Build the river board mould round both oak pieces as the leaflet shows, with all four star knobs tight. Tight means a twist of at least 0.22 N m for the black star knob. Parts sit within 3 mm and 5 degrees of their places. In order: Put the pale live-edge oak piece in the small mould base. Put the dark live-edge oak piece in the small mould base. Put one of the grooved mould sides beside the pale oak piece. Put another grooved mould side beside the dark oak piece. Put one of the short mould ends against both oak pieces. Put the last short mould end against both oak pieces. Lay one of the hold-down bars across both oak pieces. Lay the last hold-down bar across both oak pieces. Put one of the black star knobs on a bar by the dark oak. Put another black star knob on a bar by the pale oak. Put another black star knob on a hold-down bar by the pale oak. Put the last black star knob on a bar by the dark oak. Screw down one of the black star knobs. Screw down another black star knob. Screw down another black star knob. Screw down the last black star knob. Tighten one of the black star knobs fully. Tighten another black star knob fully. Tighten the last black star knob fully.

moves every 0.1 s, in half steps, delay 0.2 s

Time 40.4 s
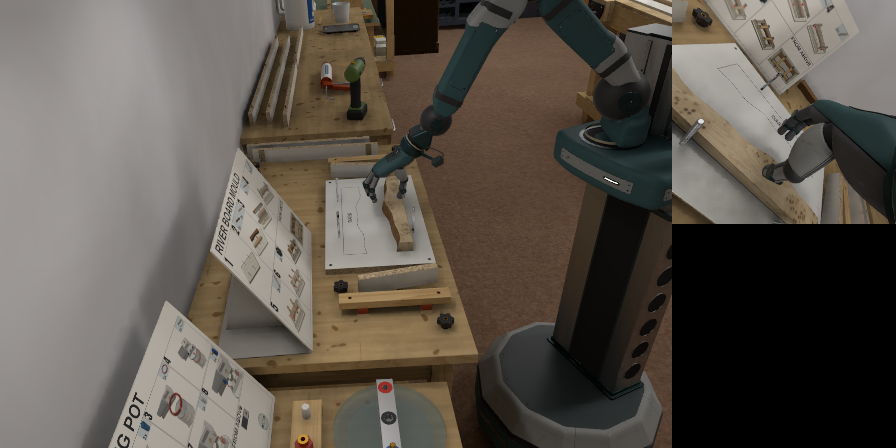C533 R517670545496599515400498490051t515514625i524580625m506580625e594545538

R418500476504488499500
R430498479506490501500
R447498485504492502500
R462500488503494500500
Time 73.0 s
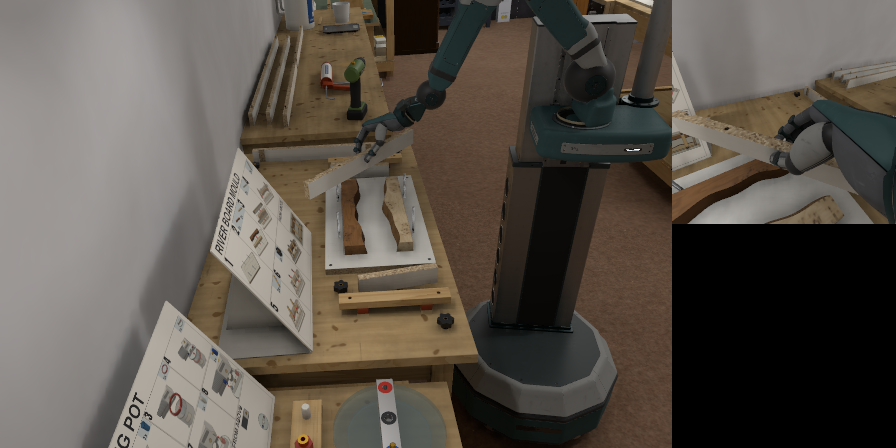C533 R510652567458578454426500567012t514533624i523560625m505560626e599537573

R499498498 B433495581
B435495577
B438495576
B441495572
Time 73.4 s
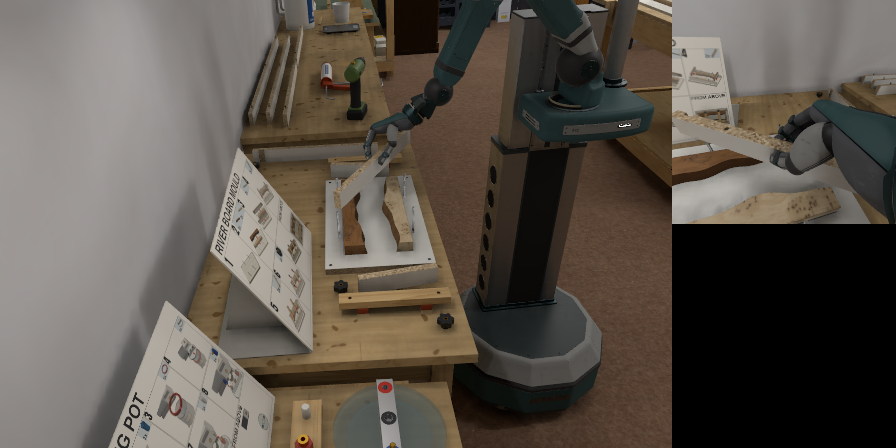C533 R518652562471578445412500547012t514533624i523560625m505560626e604537589

B444496567
B449496560
R500500500 B454497556
B459497548
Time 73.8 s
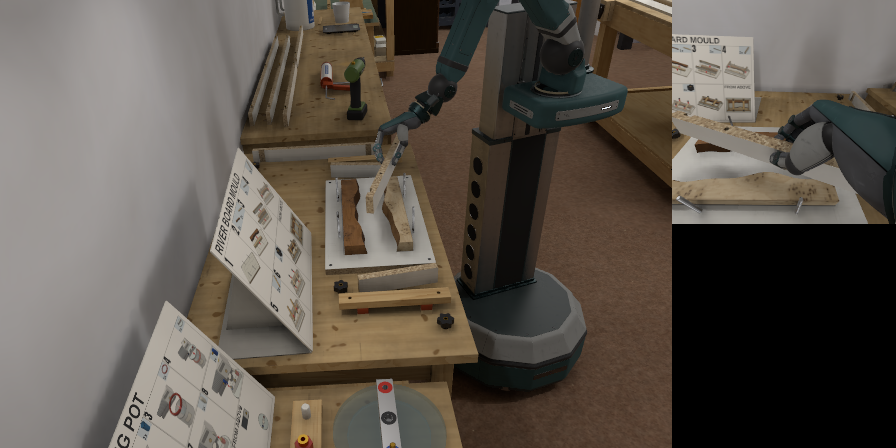C533 R526652560483578440404500527012t514533624i523560625m505560626e604537604

B464498541
B471498533
R500498500 B477498526
B483499518
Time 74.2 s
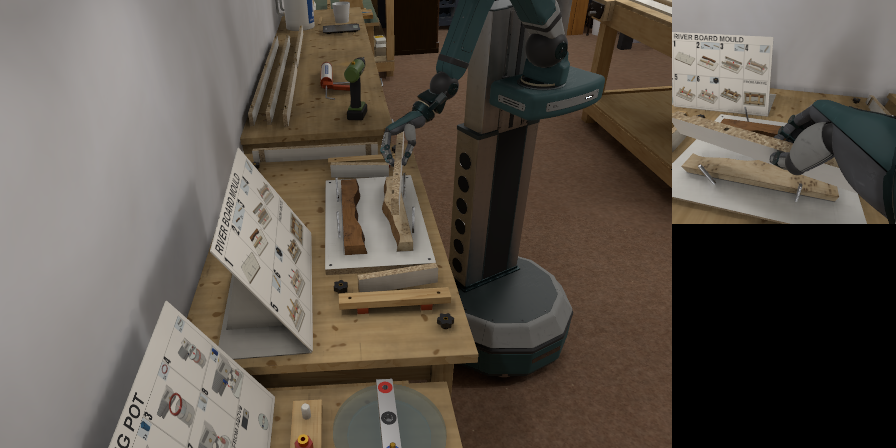C533 R531652559492578438401500514012t514533624i523560625m505560626e603537613

R498500501 B490499509
R498500501
hold
hold
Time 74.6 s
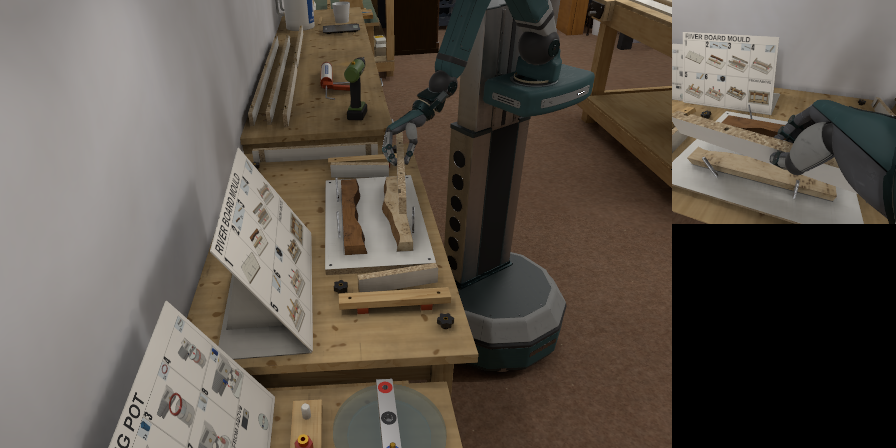C533 R531652560493578438401500511012t514533624i523560625m505560626e601537616

hold
hold
hold
hold
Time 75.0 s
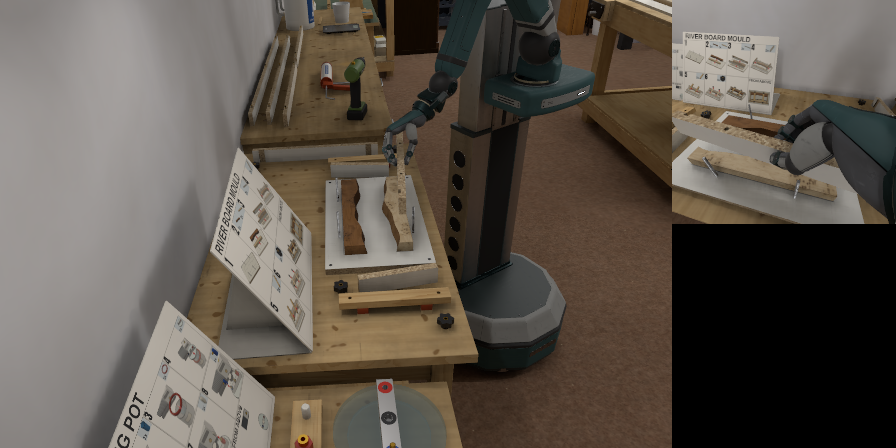C533 R532652560493578438401500511012t514533624i523560625m505560626e602537616

hold
R502498499 B500500500
R505500484501496502500
R508500467501492502500
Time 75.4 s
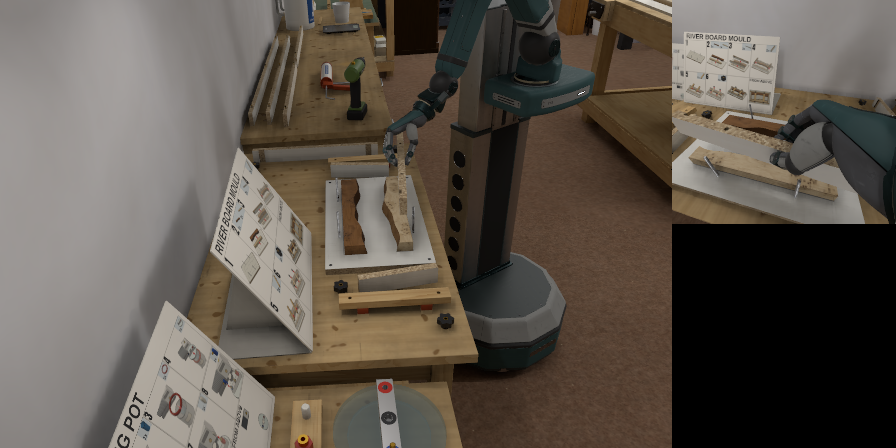C533 R532652559494578438401500510012t514533624i523560625m505560626e602537616

R512504452501488502500
R515508447502488503500
R514514458500490503500
R508518474500494503500
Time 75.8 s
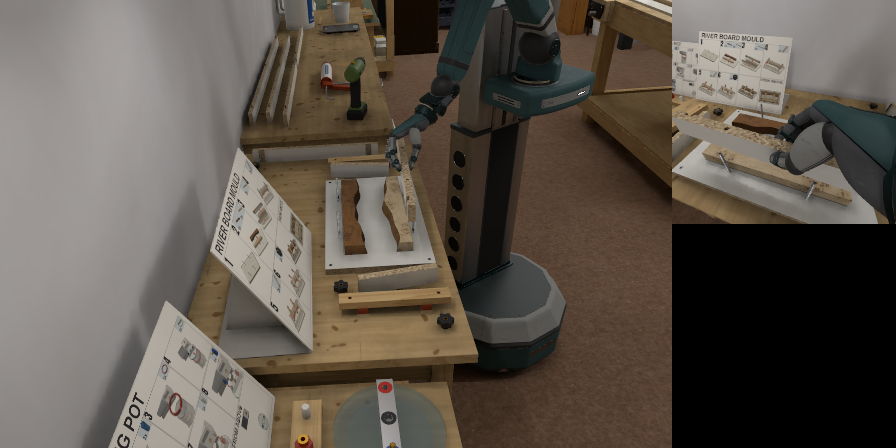C533 R534653550497579439400498503012t514533624i523560625m505560626e601539612

R503512488
hold
R502498499500500500500
hold
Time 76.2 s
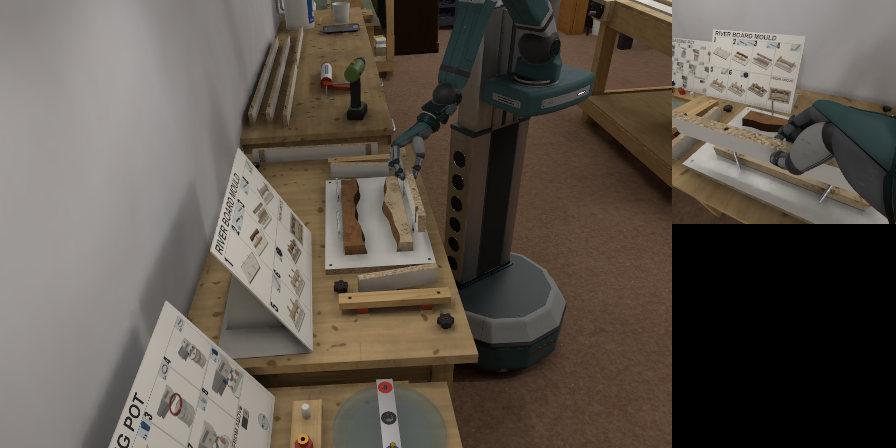C533 R535656547498579439400497500012t514533624i523560625m505560626e600541609

hold
R501500502
R503504500499502498500
R503508500
R500510500
R500510500
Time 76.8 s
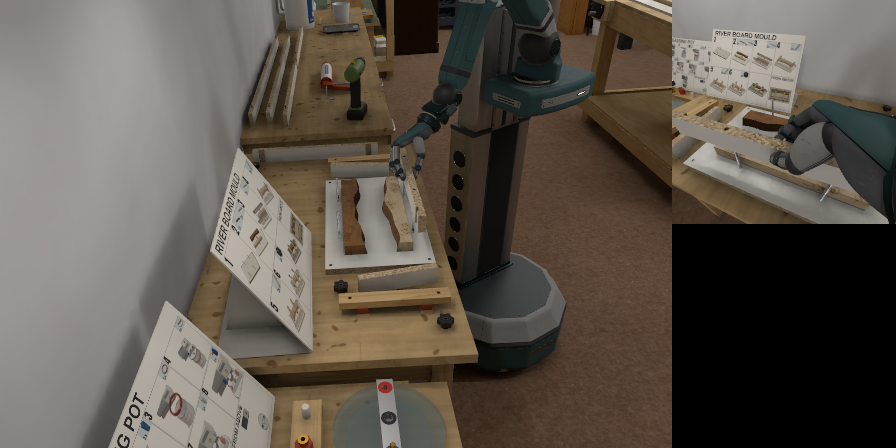C533 R536657547498579438400498500012t514533624i523560625m505560626e600542609

R501508502t502523491m500486493
R501506502
hold
hold
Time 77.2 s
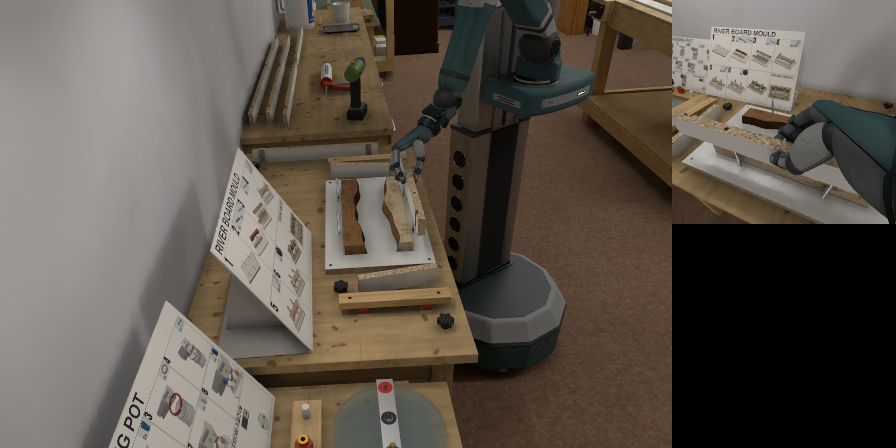C533 R536659547498579438400498501012t514533624i523560625m506560626e598543608

hold
R500506500
R502516499
R503526500
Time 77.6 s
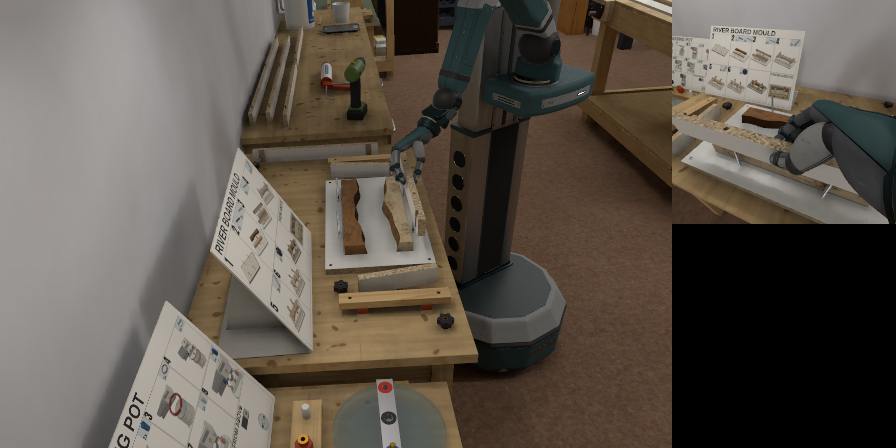C533 R536660547498579438400498501012t514533624i523560625m506560626e598543608

R503530500
R501534502
R501536502
R503532500
